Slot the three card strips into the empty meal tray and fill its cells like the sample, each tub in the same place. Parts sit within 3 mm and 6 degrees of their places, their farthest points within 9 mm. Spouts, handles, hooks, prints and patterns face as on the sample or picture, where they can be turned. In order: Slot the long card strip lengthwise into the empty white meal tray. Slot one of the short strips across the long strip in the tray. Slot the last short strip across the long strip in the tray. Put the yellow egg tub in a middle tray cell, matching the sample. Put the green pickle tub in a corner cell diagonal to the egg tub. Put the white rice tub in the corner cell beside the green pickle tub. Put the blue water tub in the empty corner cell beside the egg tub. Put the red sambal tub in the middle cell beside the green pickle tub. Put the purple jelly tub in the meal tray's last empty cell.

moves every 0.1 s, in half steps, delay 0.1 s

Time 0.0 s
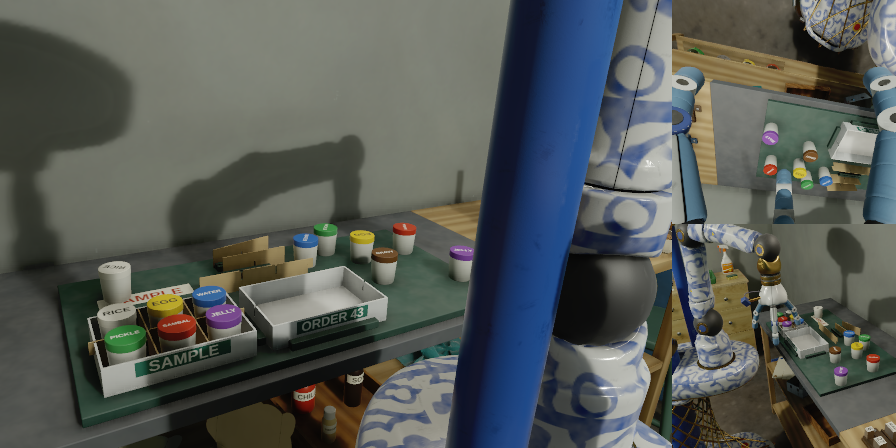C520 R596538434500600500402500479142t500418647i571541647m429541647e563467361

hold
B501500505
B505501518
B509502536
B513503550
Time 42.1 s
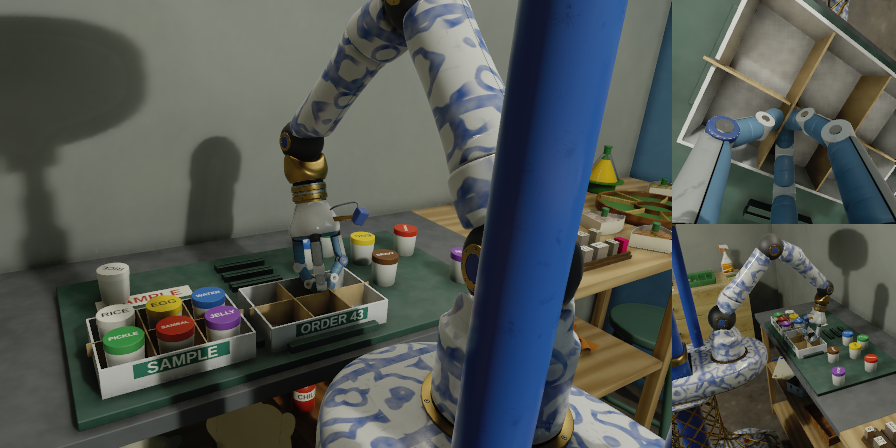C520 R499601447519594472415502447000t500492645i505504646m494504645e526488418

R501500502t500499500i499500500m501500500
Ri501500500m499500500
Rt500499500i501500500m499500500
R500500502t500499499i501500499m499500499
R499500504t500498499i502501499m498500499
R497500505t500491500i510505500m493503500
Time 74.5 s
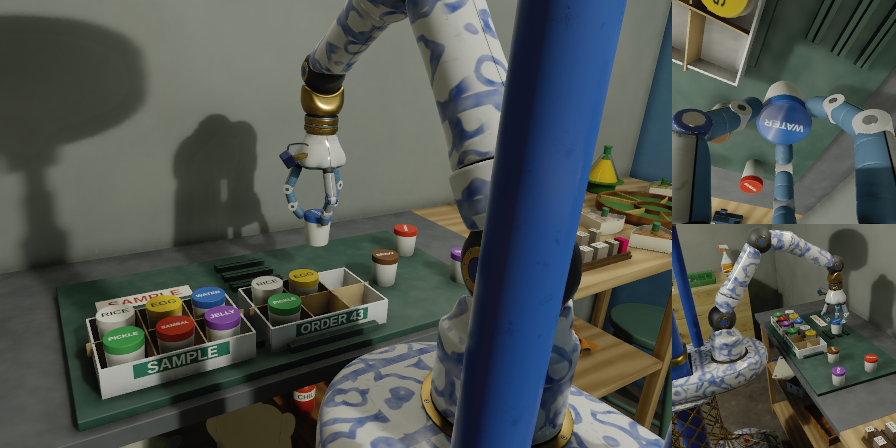C520 R495577475500600501450499587046t500470647i526515647m473516647e525481409

R522498450500410500500
R522500450500410500500
R522500452499412498500
R522498454499416498500
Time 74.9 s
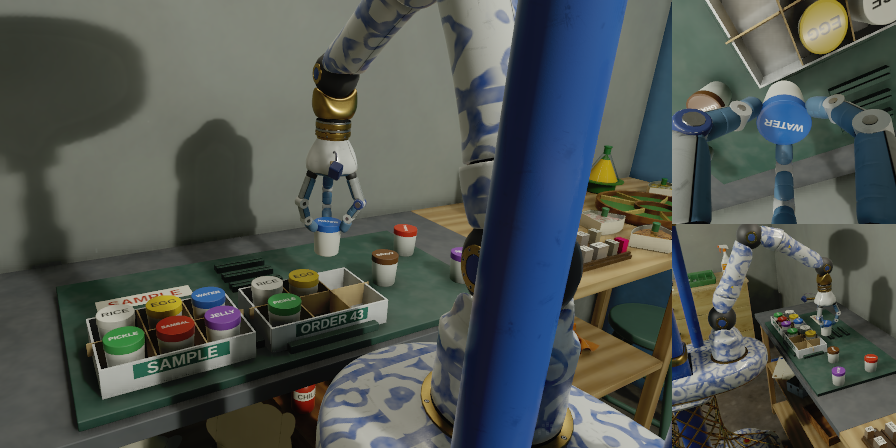C520 R501577464500600501406499535046t500470647i526515647m473516647e533476402

R519498457500426500500
R514498466500440500500
R510500478498460500500
R505500489498478500500
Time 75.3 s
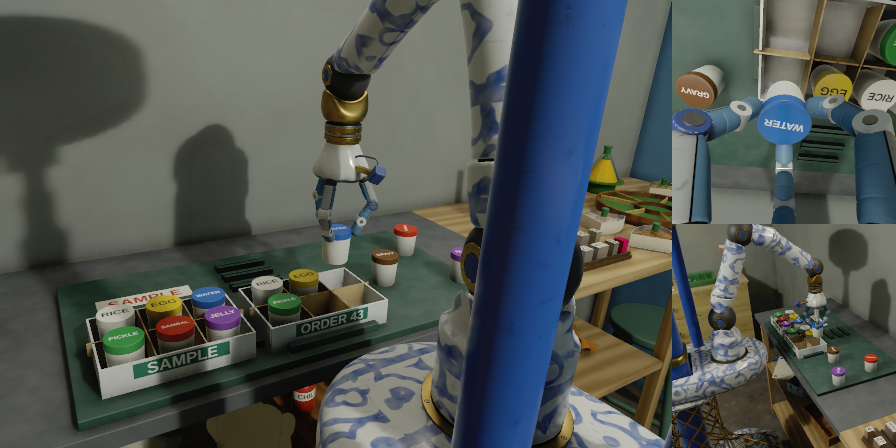C520 R504577456500600501401500484046t500470647i526515647m473516647e537472395

hold
R500498498
hold
hold
R502514500500498498500
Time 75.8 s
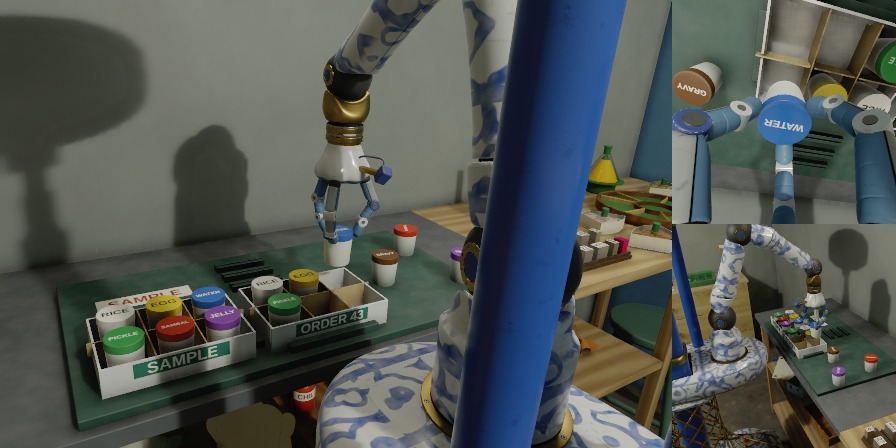C520 R505577455500600500403500478046t500470647i526515647m473516647e538472394

R504528501
R501532502
R500532500
R500538500
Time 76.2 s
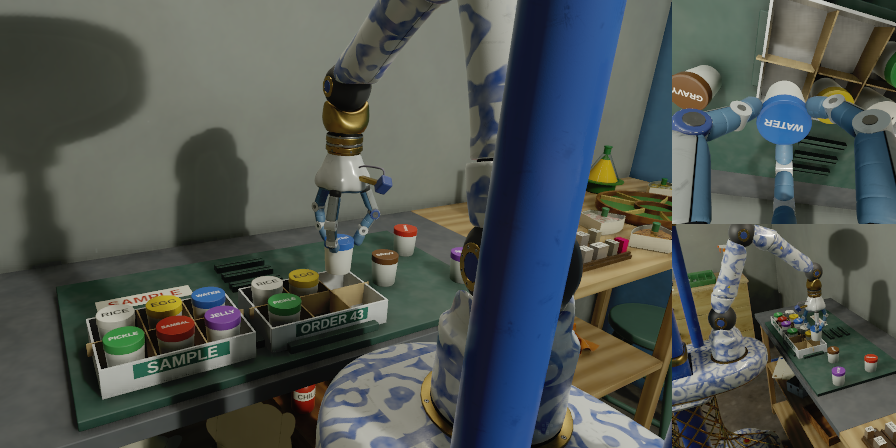C520 R505582455501600500403501477046t500470647i526515647m473516647e537473397

R500544500
R500540500
R500534498
R500524498
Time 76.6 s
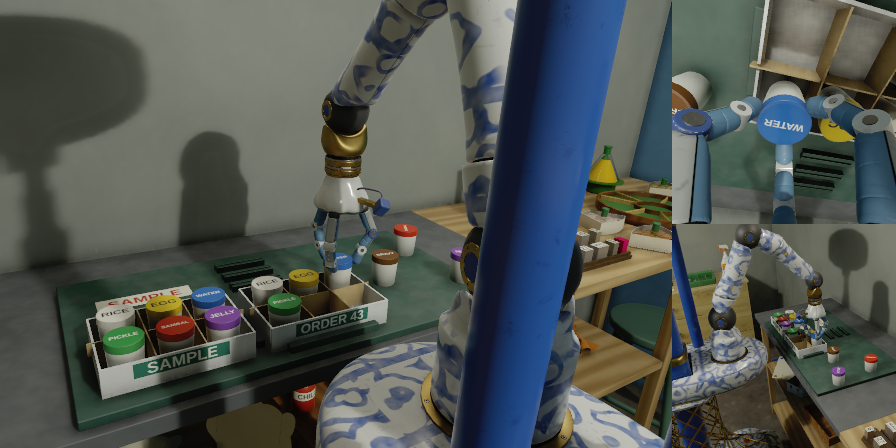C520 R505591455501600500403501477046t500470647i526515647m473516647e535475402

R500514500
R500506500
hold
hold
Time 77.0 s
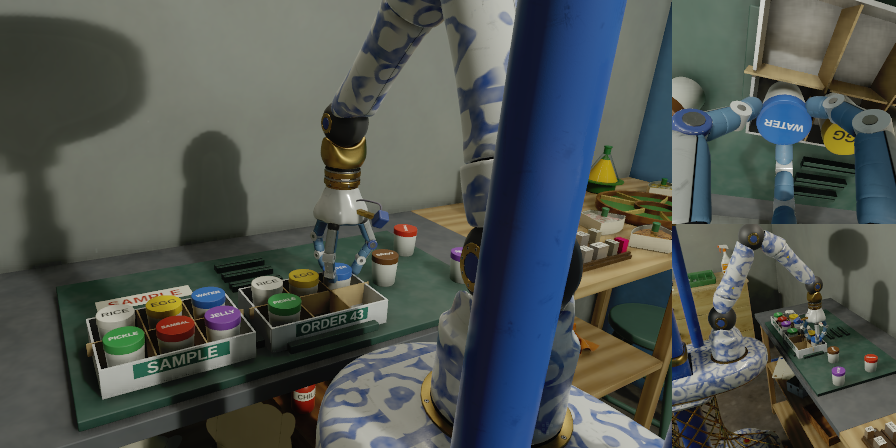C520 R505595455501600500403501477046t500470647i526515647m473516647e534477404

Rt500503499i497498499m503498499
R502498500t500501500i500500501m501500500
Rt500499500i501501500m499500500
Rt500498500i501501500m499501500
Rt500497500i502501500m498501500
Rt500497500i503501500m497501500
